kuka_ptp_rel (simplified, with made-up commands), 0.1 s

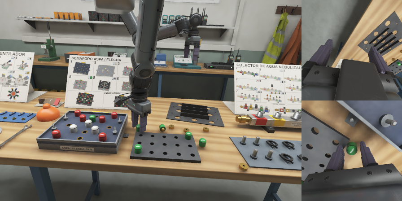R joints -4 79 -84 113 -2 -34 65, 46 -393 30, 0 0 -100, -42 91 0, 41. L joints 24 -11 -39 89 16 -115 25, 461 -50 271, 0 0 -100, 0 -100 0, 94. Torso joints 689. Base. Camera -104 -979 399, 30 88 -38, 95 -30 4

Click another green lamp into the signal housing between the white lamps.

; hold
